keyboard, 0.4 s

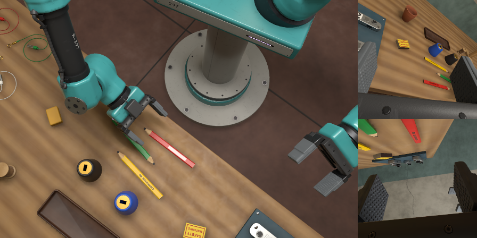R -74 888 223, 65 57 -51, 61 0 79, 84. L 277 753 88, -74 19 -65, -64 -48 60, 94. Camera 1755, 0 96 26, 100 0 0

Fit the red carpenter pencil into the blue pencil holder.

R> d3 f21 s3 x47
